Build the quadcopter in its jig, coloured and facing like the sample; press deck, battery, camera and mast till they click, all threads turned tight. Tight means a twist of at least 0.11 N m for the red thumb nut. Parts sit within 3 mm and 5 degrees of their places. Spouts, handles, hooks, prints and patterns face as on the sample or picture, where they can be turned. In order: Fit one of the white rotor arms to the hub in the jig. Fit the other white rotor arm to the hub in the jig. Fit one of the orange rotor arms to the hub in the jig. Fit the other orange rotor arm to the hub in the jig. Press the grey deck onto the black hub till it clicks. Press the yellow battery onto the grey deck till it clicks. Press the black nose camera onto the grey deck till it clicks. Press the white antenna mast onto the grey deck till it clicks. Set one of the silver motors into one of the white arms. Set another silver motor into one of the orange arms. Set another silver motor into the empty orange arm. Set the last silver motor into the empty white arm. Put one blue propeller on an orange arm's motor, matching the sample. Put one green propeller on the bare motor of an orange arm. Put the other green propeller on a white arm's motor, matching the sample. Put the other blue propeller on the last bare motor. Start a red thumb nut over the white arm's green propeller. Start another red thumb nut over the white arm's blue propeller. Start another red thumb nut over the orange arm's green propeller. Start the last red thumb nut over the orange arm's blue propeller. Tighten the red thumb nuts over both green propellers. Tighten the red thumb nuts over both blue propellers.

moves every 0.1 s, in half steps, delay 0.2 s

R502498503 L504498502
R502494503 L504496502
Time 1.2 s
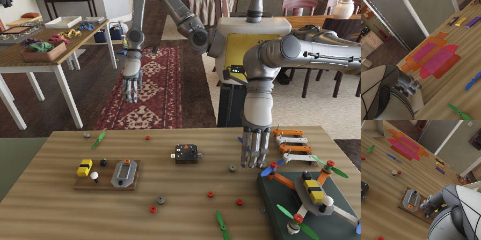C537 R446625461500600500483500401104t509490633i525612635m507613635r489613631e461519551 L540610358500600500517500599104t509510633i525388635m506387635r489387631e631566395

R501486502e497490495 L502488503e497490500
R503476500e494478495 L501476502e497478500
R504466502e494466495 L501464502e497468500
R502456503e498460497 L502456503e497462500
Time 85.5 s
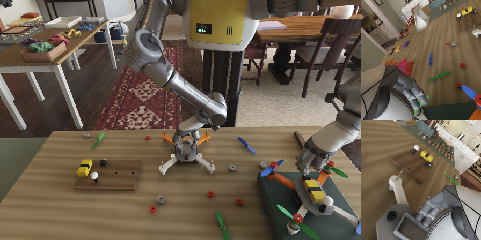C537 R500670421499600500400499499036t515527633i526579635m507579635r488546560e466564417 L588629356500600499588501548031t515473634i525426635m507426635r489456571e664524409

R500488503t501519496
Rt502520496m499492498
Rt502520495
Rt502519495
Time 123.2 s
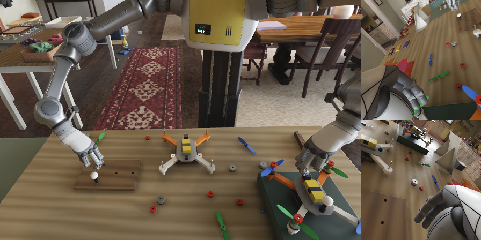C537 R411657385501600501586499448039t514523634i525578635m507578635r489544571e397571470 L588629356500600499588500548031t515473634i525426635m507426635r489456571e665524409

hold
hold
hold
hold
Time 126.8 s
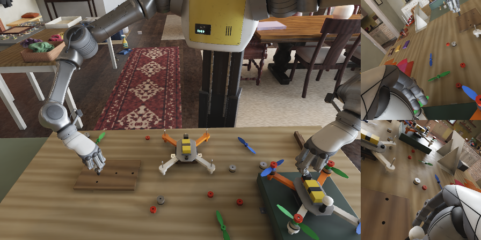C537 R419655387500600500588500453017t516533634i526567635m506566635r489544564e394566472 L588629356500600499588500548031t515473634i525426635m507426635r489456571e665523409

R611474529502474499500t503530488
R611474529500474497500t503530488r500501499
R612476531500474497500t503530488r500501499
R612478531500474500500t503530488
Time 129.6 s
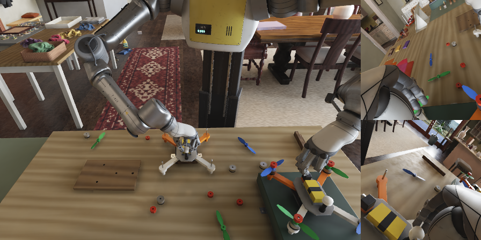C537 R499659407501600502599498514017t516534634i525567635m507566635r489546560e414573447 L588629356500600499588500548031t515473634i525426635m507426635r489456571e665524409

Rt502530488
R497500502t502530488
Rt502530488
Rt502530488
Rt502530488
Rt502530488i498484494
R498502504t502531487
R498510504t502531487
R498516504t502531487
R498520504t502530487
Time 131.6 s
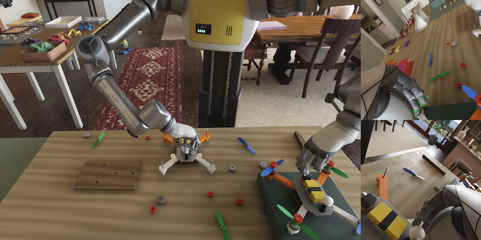C537 R499659407501600502599498514016t516534633i527566635m507566634r489546560e414573447 L588629356500600499588500548031t515473634i525426635m507426635r489456571e665524409

R500488503t503530488
Rt503530488
Rt503530488i497483494m500485493
Rt503530488
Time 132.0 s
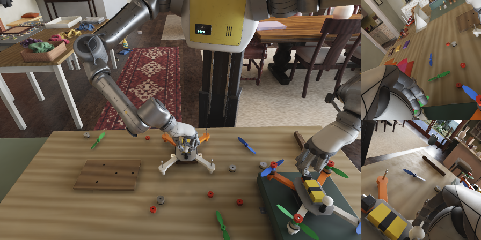C537 R499658407501600502599498514016t516534634i526567635m506566635r489546560e414573447 L588629356500600499588500548031t515473634i525426635m507426635r489456571e665523409

Rt503530488
R500496500t503530488
R500500503t503530488
R500504503t503530488
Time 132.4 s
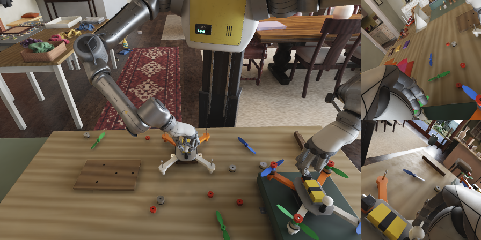C537 R499658407501600502599498514016t516534634i526567636m506566635r489546560e414573447 L588629356500600499588500548031t515473634i525426635m507426635r489456571e665523409

R500506503t503530488
Rt503530488
Rt502530488
Rt502530488
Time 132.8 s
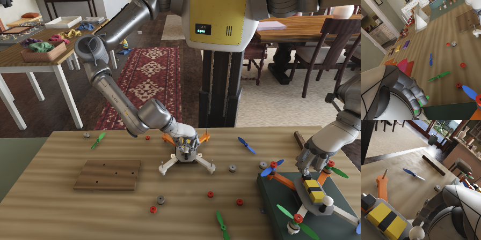C537 R499659407502600502599498514016t516534634i526567635m506565635r489546560e414573447 L588629356500600500588500548031t515473634i525426635m507426635r489456571e665523409

Rt502530488
Rt501523492i498487496m500489495
Rt500508498i499496499m500496499
Rt500499500i500501500m500501500
hold
Ri500501500m500501500
Rt500500499i500501500m500501500
Rt500498500i500503500m500503500
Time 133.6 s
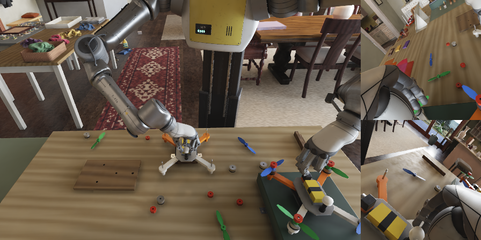C537 R499659407501600502599498514020t515531634i526568636m506567635r489546560e414573447 L588629356500600499588500548031t515473634i525426635m507426635r489456571e665523409

Rt499494500i500507500m500508500r500499503
Rt498491501i500509500m500513500r500499506
Rt499493500i499508500m500510500r500499507
R498494501m500504500r500499506
R498472501t500499500r500499505
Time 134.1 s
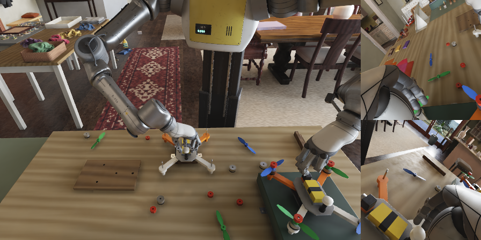C537 R499659407501600502599498514036t514524634i526576636m506577635r489545564e414573448 L588629356500600499588500548031t515473634i525426635m507426635r489456571e665523409

R495448496500502500500r500499504
R480448468500516500500
R462462436500532500500
R449494414498542501500
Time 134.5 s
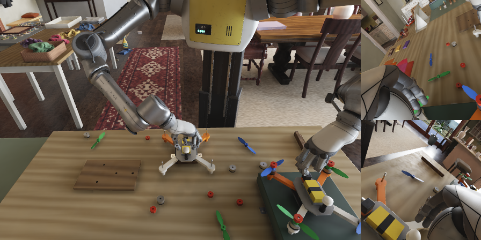C537 R498652406501600502599498512041t514522634i525579636m506579635r489544571e411568447 L588629356500600499588500548031t515473634i525426635m507426635r489456571e665523409

R443524401498546501500
R442542399498548501500
R443548401498548501500
R443554405498546501500
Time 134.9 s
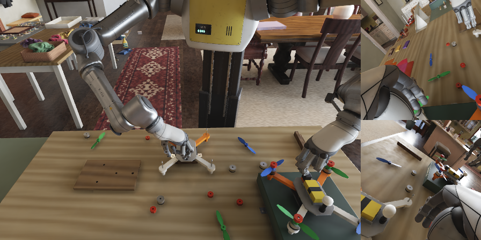C537 R489652389501600501599499485041t514522634i525579636m506579635r489544571e411568447 L588629356500600499588500548031t515473634i525426635m507426635r489456571e665524409

R450558415497542502500
R466560445497528502500
R484556474497514502500
R494536495
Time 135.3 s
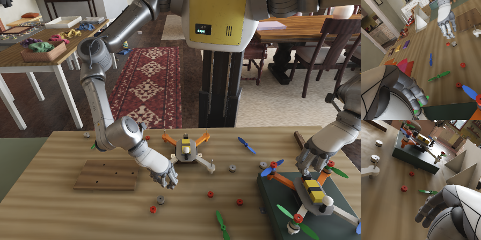C537 R476665366501600502587500451041t514522634i525579636m506579635r489544571e420578445 L588629356500600499588500548031t515473634i525426635m507426635r489456571e665523409

hold
hold
hold
R500518503
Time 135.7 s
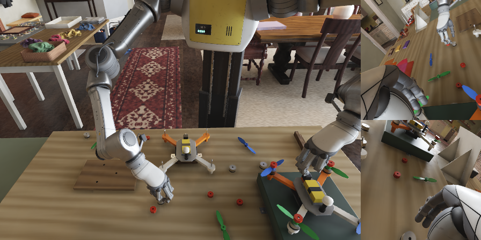C537 R475671364500600501585500448041t514522634i525579636m506579635r489544571e423582445 L588629356500600499588500548031t515473634i525426635m507426635r489456571e665523409

R502536503498502501500
R502540503
R500532503
R498520504
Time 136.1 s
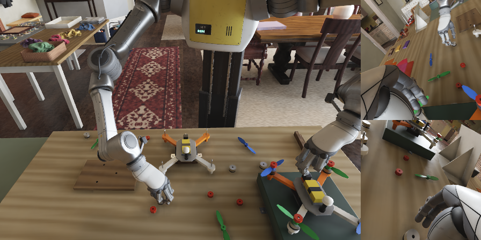C537 R475676364500600500585500447041t514522634i525579636m506579635r489544571e426586445 L588629356500600499588500548031t515473634i525426635m507426635r489456571e665523409

hold
hold
R500498503
Rt500502500i500497500m500499500
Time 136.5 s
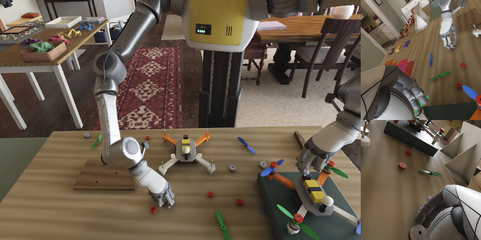C537 R475680364500600500585500447041t514522634i525579636m506579635r489544571e428588445 L588629356500600499588500548031t515473634i525426635m507426635r489456571e665523409

Rt501505500i500494500m500495500
Rt501505500
Rt501505500i500494500m500495500
Rt501504500i500494500m500495500
Rt501504500i500494500m500495500
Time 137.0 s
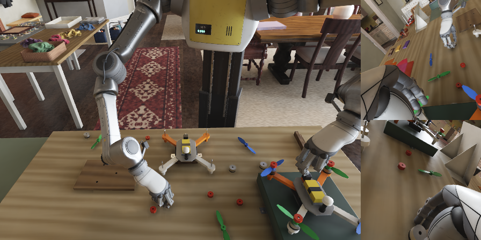C537 R475680364500600500585500447031t515527634i525574636m506575635r489544571e428588445 L588629356500600499588500548031t515473634i525426635m507426635r489456571e665523409

Rt501504500i500493500m500495500
Rt501504500i500493499m500495500
Rt500499500i500498499m500495500
Ri500500499m500495500
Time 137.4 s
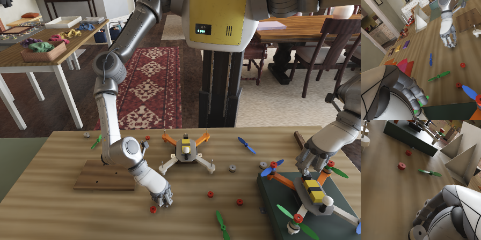C537 R475680364500600500585500447022t515530635i526567636m506568635r489544571e428588445 L588629356500600499588500548031t515473634i525426635m507426635r489456571e665523409

Rt501510498i499494499m500498499r500500499
Rt502519495i499490498m500496497r500500497
R500494503t502516496i499492498m500497498
R500472503t501516495i499491497m500495497r500500497
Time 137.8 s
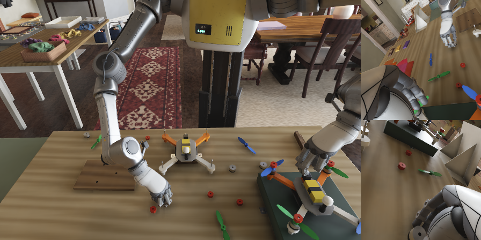C537 R475680364500600500585500447020t515531634i526566636m506566635r489544570e428588445 L588629356500600499588500548031t515473634i525426635m507426635r489456571e665523409

R499446506500496500500t501516496i498490497m500494498r500500497
R498418526499484498500t501516495m500493497r500500497
R500406552500472500500t502518495i497489496m500492497r500500497
R499412579500454500500t502521493i497487495m500491496r500501497
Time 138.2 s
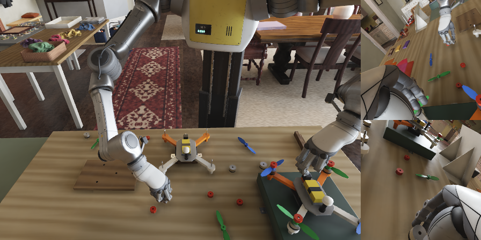C537 R475670366500600499587500451019t515532634i526566636m507567635r489544566e421581446 L588629356500600500588500548031t515473634i525426635m507426635r489456571e665523409

R500428600502438499500t502522493r500501497
R499450610502430499500t502522493r500501497
R500474608503432500500t502522493
R499510579504450499500t502522493r500501498
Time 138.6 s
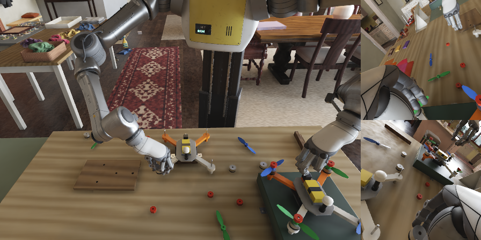C537 R475654385499600498600500490018t515532634i526566636m507566635r489545562e409570451 L588629356500600499588500548031t515473634i525426635m507426635r489456571e665523409

R500534542503474498500t502522493
R500530517503490498500t502518494i498489496m499493497r500501499
Rt501515496i498490497m499495498
R501500504t501515496
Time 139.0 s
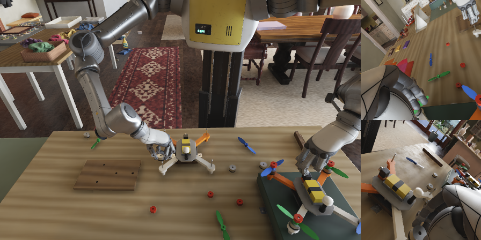C537 R475659396500600499599500514018t515532634i526566636m507566635r489546560e408572453 L588629356500600500588500548031t515473634i525426635m507426635r489456571e665523409

Rt501515496
Rt501515496
Rt501515496
R498502501t501515496
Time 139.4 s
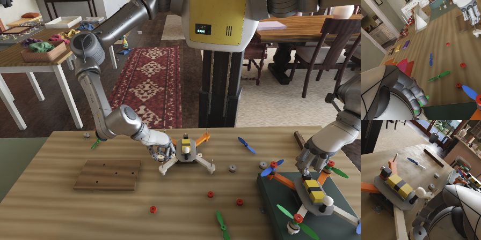C537 R475659396500600500599500515019t515531634i526566636m506566635r489546560e408572453 L588629356500600499588500548031t515473634i525426635m507426635r489456571e665523409

R500510500501500502500t501515496
R502514499t501515496
R500514500t501515496
R500510503t501515496
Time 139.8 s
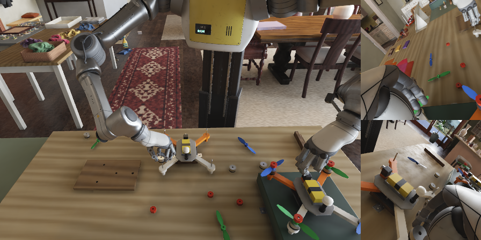C537 R475661396500600501599500515019t515531634i526566636m506566635r489546560e410573452 L588629356500600499588500548031t515473634i525426635m507426635r489456571e665523409

Rt501515496
Rt501515496
Rt501515496
Rt501515496
R500506503t501515496
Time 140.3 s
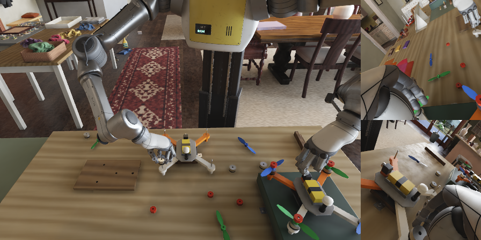C537 R475662396500600501599500515019t515531634i526566636m506566635r489546560e410574452 L588629356500600499588500548031t515473634i525426635m507426635r489456571e665523409

R500520503t501515496
R500530503t501515496
R498530504t501515496
R498526504t501515496
R500518503t501515496
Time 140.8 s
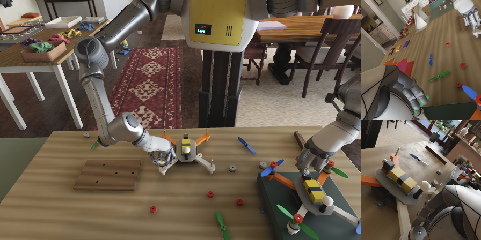C537 R475667396500600501599500515019t515531634i526566636m506566635r489546560e412578452 L588629356500600499588500548031t515473634i525426635m507426635r489456571e665523409

R500510503t501515496i498489496
Rt501515496
Rt501515496
Rt501517495
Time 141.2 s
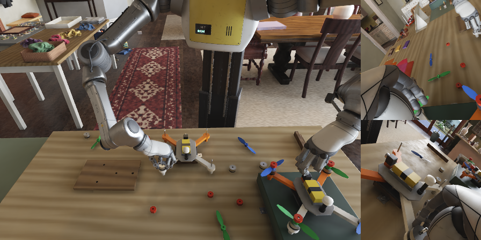C537 R475671396500600501599500515019t515531634i526566636m506566635r489546560e414580452 L588629356500600499588500548031t515473634i525426635m507426635r489456571e665523409

Rt501517495
Rt500509498i499494498m500497499
Rt500499500i500499500m500499500
Ri500501500m500501500
hold
Rt500500499i500501500m500502500
Rt500499500i500502500
Rt499495500i500506500m500506500r500500501
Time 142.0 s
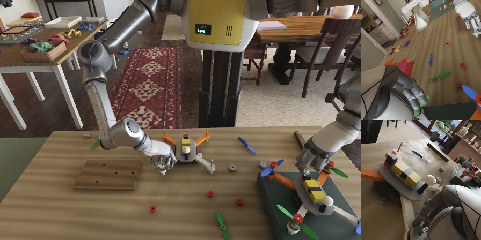C537 R475671396500600501599500515023t515529634i526567636m506568635r489546560e414580452 L588629356500600499588500548031t515473634i525426635m507426635r489456571e665524409

R500500503t499493500i500513500m500510500r500498505
R500488503t499493500i499515499m500510500r500499506
R500464503t500497500i499513499r500499506
R492436506i500503500m501502500r500499506
R482414513i500497501
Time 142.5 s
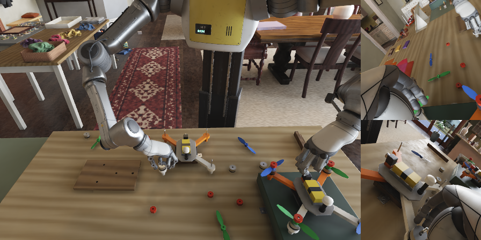C537 R475669396499600501599500515041t514522634i526581635m506578635r489545565e412578452 L588629356500600499588500548031t515473634i525426635m507426635r489456571e665524409

R459422529r500499503
R427454546i500497500
R405486559r500500501
R396504564
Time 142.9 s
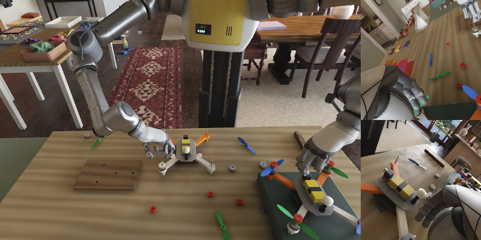C537 R469654400499600500599501515041t514522634i525580636m507579635r489544570e402567459 L588629356500600500588501548031t515473634i525426635m507426635r489456571e665523409

R396510564
R400512563
R402512562500498500500
R400510563
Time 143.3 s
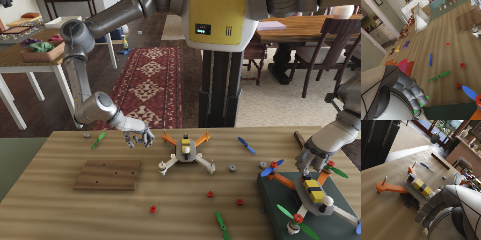C537 R447654413500600500599500515041t514522634i526579635m507579635r489544571e392564476 L588629356500600499588500548031t515473634i525426635m507426635r489456571e665523409

R400510563
R400510563
R398512564
R400512563
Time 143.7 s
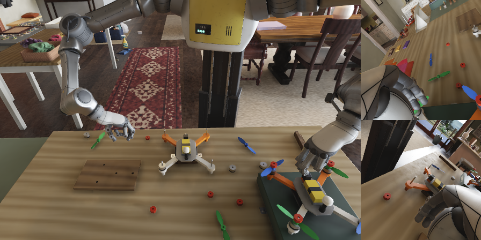C537 R425657426500600500599500515041t514522634i526579635m507579635r489544571e387561490 L588629356500600499588501548031t515473634i525426635m507426635r489456571e665524409

R400510560
R400510560
R400510563
R400512563e498498518
